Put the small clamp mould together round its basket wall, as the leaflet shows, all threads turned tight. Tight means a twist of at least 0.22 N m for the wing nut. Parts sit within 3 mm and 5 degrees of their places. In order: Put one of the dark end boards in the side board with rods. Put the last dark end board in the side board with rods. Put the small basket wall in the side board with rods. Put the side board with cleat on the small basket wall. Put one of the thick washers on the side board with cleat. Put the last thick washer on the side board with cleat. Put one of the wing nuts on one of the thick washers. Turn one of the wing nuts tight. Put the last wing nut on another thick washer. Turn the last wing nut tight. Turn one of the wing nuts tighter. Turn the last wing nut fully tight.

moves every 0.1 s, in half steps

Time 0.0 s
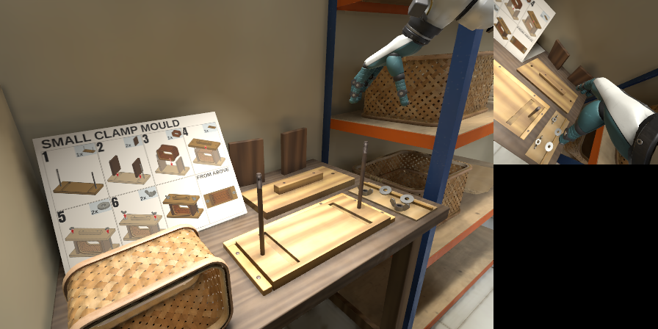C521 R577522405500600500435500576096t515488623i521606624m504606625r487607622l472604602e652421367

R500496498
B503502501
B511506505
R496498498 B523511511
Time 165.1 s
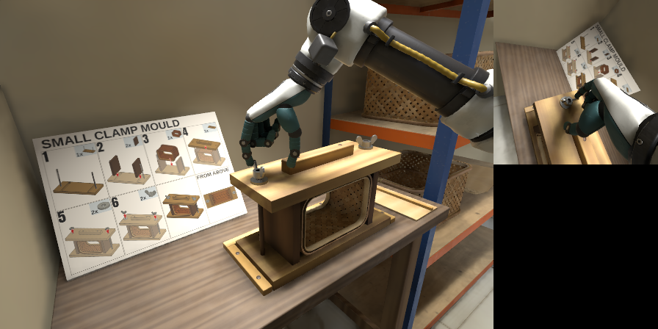C521 R509539357500600500404500529038t515511624i516584626m506544574r490541565l478539558e587521304

R544498501i499499499l501500501
R547498480l500500501
R541498459i498496499
R516496443i499495500
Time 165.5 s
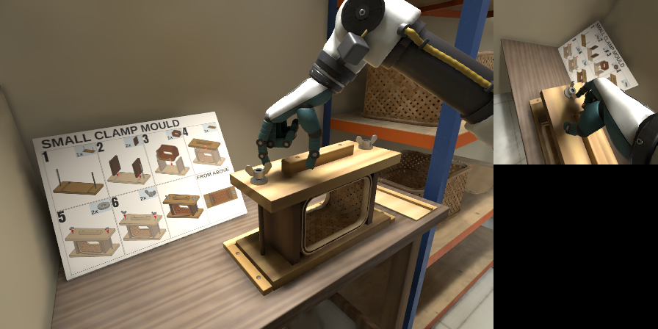C521 R516539355500600500404500530040t515511624i514587625m506544574r490541566l478539559e594526304

R485496439i500494500
R455498455i501494501
R438498481
R441498514i502500501
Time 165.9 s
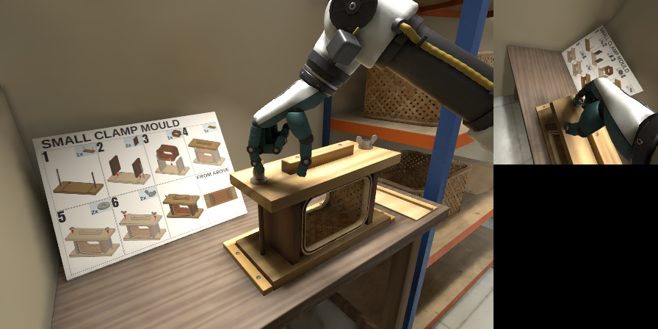C521 R510539347500600500405500530035t515511624i514577625m507544574r490541566l478539559e588525296

R457498541
R490498557i501505500
R520498557i500506500
R547496537i499506500
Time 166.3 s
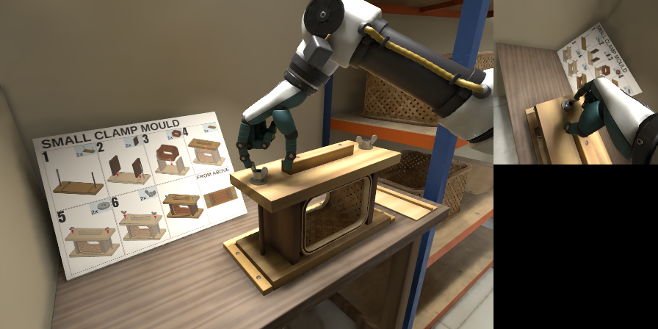C521 R508539357501600500404501529037t515511624i516582626m507544574r490541566l478539559e586521303

R561496511i499505500
R556496476
R540498451i499499499
R509498439i499496500
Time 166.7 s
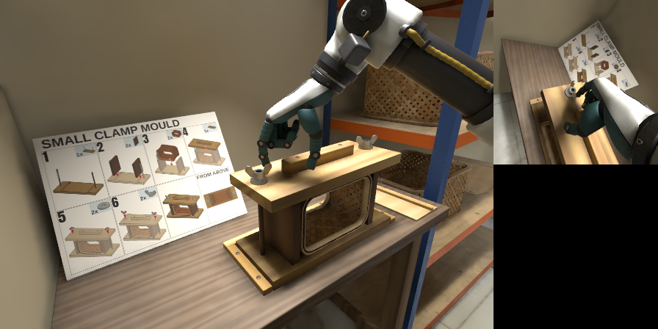C521 R517539354500600500404500530040t515511624i515589625m507544574r490541566l478539559e594526303

R479498439i500494500
R453498459i501493500
R441498482i502495500
R445498518
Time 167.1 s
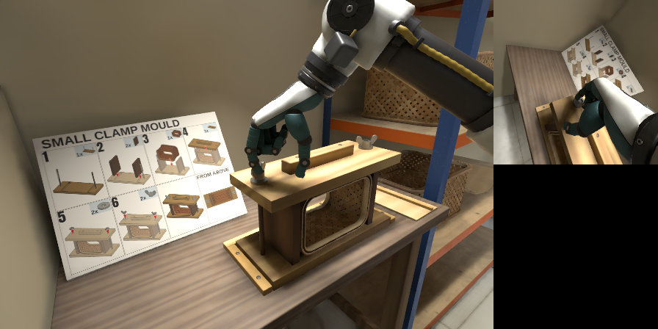C521 R509539347500600500405500530036t515511624i515578625m507544574r490541566l478539559e588525296

R461498543i501502501
R494498559i501504501
R522496554i500505500
R549496534i499505500
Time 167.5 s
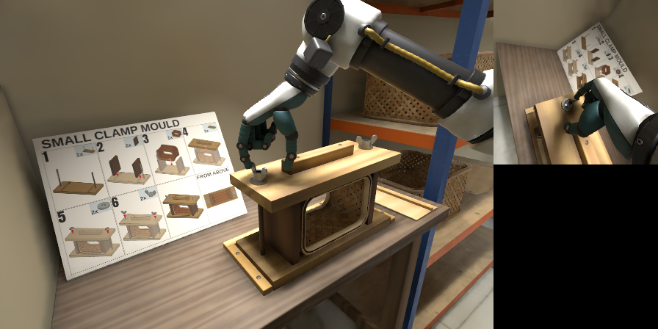C521 R508539357501600500404501529037t515511624i516583626m507544574r490541566l478539559e586521303

R561496507
R556498474500500500500i499501500
R538498449i499498500
R507498437
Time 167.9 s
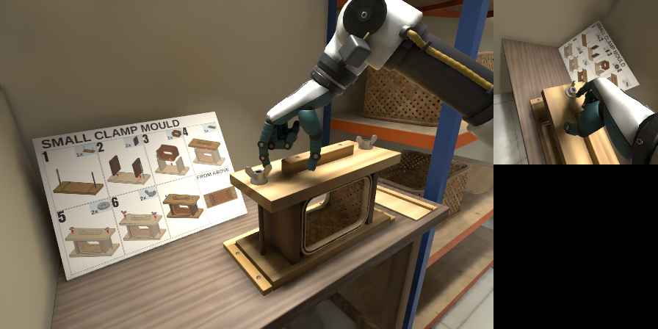C521 R517540353500600500404500530040t515511624i514588625m507544574r490541566l478539559e595526303

R477498440i500495500
R451498462i501494500
R439498487i502495500
R446496522i502499500
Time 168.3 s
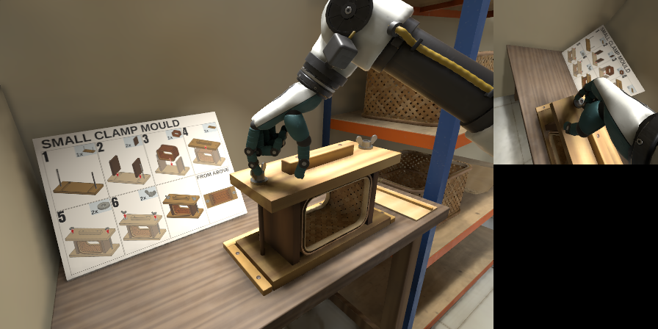C521 R509540347500600499404501529036t515511624i515578625m507544574r490541566l478539559e588525296

R463498545
R498498558i501504500
R526498552i500505500
R553496532i499505500
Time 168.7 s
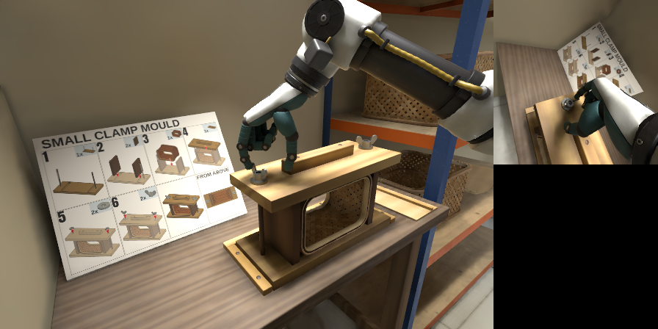C521 R508540357501600499404501529037t515511624i516583625m507544574r490541566l478539559e587521304

R562496503i499503500
R554496470
R534496447
R501498438i499496501
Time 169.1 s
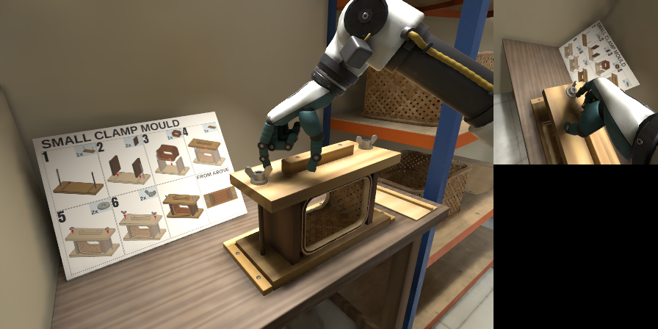C521 R517540352500600500404500530040t515511624i515588625m507544574r490541566l478539559e595526303

R474498442i500495501
R455498463i501494501
R449498486
R457498509
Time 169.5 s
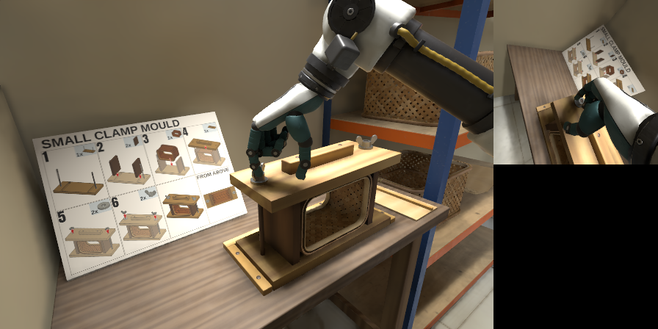C521 R511540347500600500404501530036t515511624i515579626m507544574r490541566l478539559e589526296

R469498520i501502500
R484498523i501503499
R493494517500498500500i500505499
R499484508500488500500
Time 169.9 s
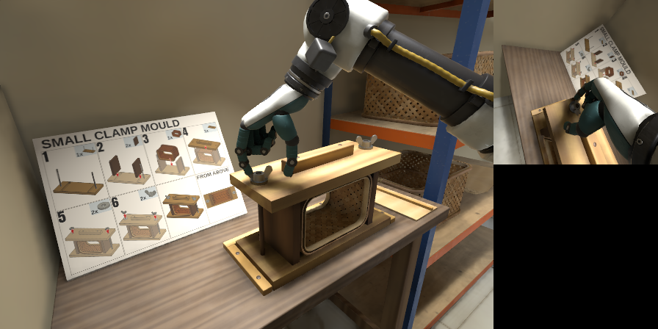C521 R507540351501600499404501528036t515511624i516580625m507544574r490541566l478539559e586522299

R498474502502478500500i499506500
R494474506502472502500
R491482509500470502500i499503500
R489490511498468500500i499500500
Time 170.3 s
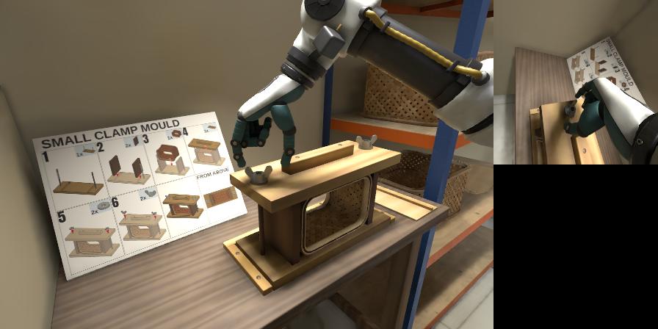C521 R505537353500600500401500511039t515511624i515585625m507544574r490541566l478539559e585520304

R487490513500470500500i500498500
R489492511500476500500
R492494507500482500500
hold
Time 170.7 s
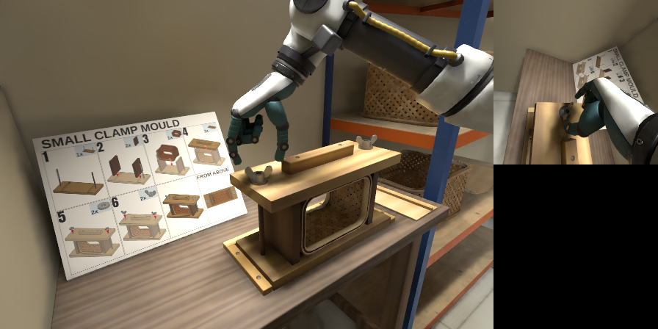C521 R503536355501600499400501495038t515511624i515583625m507544574r490541566l478539559e583515310

hold
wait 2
R500496498
R500494498502496500500t500505500i500495500
R498492498502488500500
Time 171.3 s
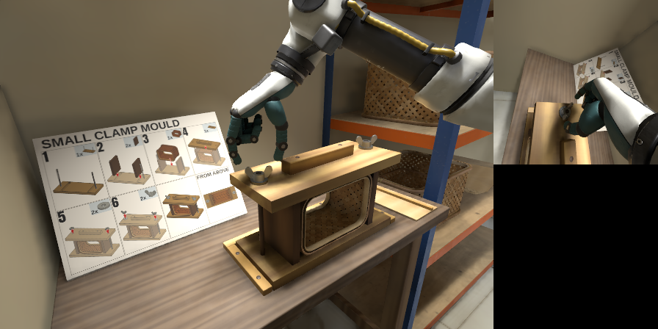C521 R503536355501600500400501493034t515513624i515580625m507544574r490541566l478539559e582514310

R498488498500478500500t500505500i500495500
R498484498500468500500t500504500i500495500
R500482500500462500500i500495500
R500484498500460500500t500503500
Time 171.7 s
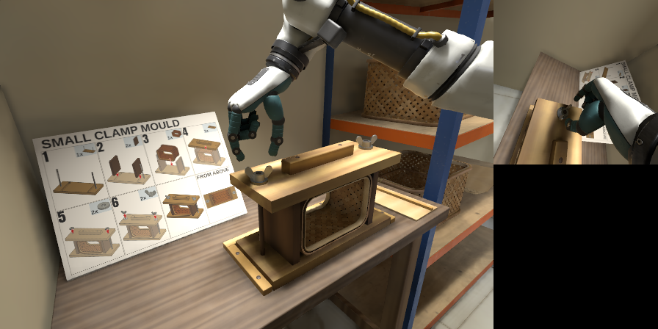C521 R503534355501600500404501473027t515517624i515574625m507544574r490541566l478539559e581510313

R500486498500458500500t500503500
R500488496500458502500t500503500i500496500
R502490496500460502500i500499500
R504494496500460500500t500504500i500495500
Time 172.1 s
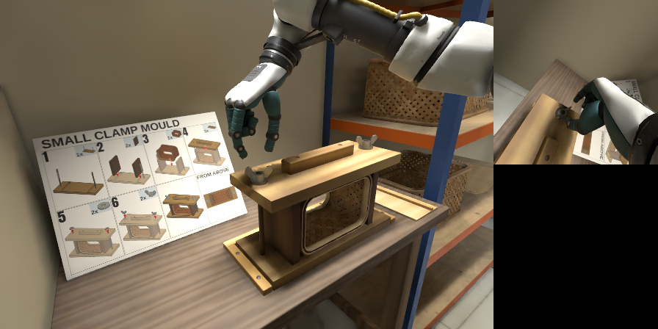C521 R502532355500600500415500448022t515520624i515572625m507544574r490541566l478539559e578504317

R504498496500462500500t500501500i500502500
R504502496500466500500
R504510496500474502500t500499500
R504516496500484500500
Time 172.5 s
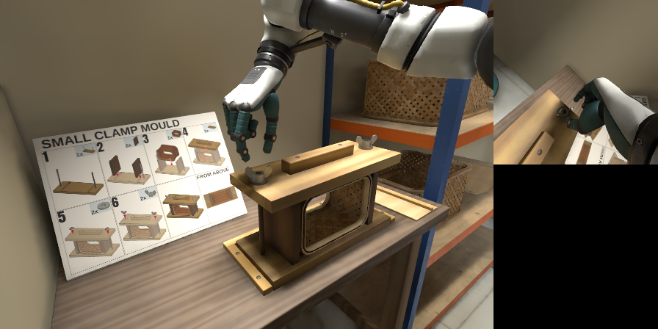C521 R503533355500600500426500433022t515521624i515573625m507544574r490541566l478539559e574498320

R502518496500492500500
hold
hold
R502496496
hold
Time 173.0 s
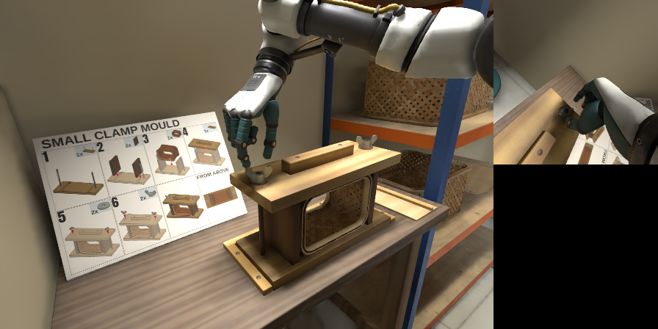C521 R503536355500600500429500430023t515521624i515573625m507544574r490541566l478539559e574497320

R502500496
R502514496
R502530496500502500500
R502536496
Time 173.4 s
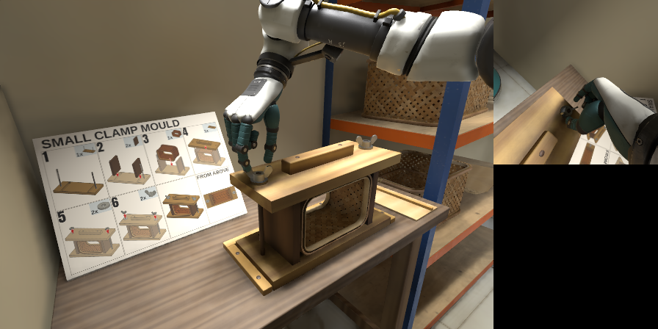C521 R503538355500600500429500430023t515521624i515573625m507544574r490541566l478539559e574498319

R500530498
R502516496
R502504496
hold
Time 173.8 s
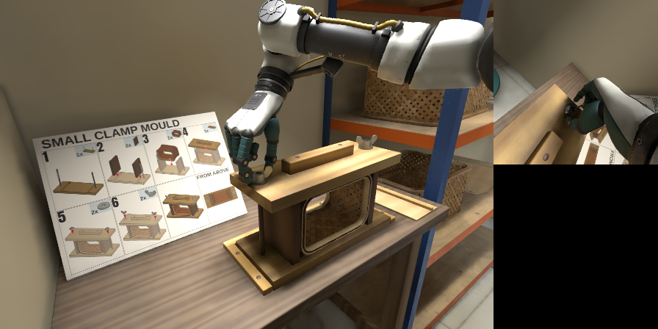C521 R503543355500600500428500431023t515521624i515573625m507544574r490541566l478539559e575499319

hold
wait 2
Rt500505500i500496500
hold
Ri500496500
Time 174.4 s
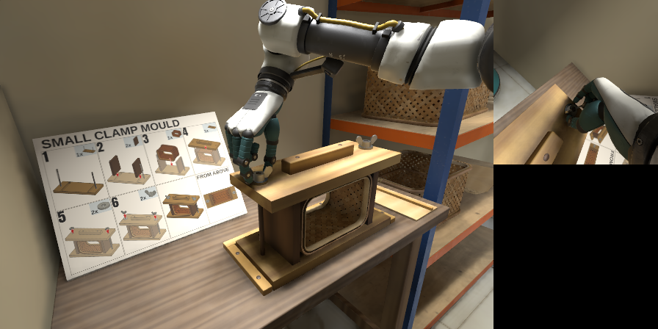C521 R503543355500600500428500431017t515525624i515570625m507544574r490541566l478539559e575499319

Rt500503500i500496500
Rt500503500i500496500
Rt500503500i500496500
Rt500503500i500496500
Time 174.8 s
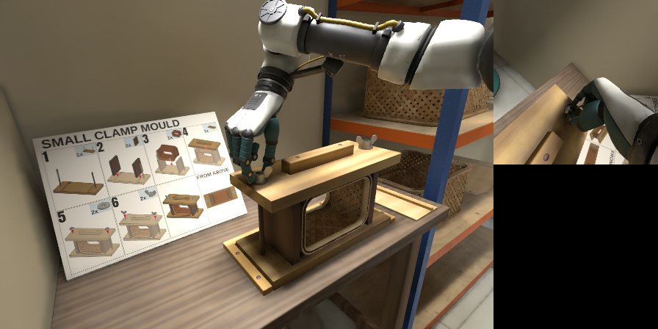C521 R503543355500600500428500431012t515528624i516566625m507544574r490541566l478539559e575499319

Rt500504500i500496500
Rt500501500i500495500
Rt499499500i500495500
Rt500506498i501494498
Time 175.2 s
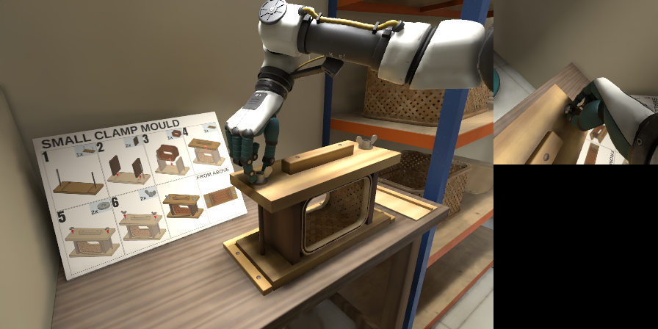C521 R503543355500600500428500431010t515529624i515563626m507544574r490541566l478539559e575499319

Rt502522493i503481492m500500498r500500498l501500498
Rt504535485i506469484m500500497r500500497
R502496498t505538482i507466482m500500497l501500497
R502496498502508500500t504537482m500500497r500500497
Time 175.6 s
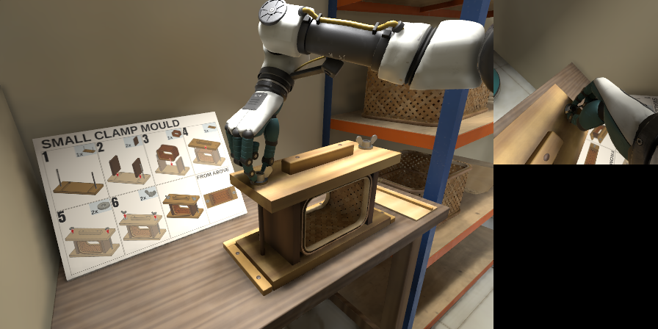C521 R503543355500600500428500431006t516532624i516560625m507544571r490541563l479539557e575499319

R502496498502524500500i507466482m500500497r500500497l500500498
R500496498502538500500t502532485i506469484m500500497l500500498
R502496498500544500500t503531486i506470485m500500497r500500497l500501498
R502496498500542500500t503532485i506469484m500500497l501501498
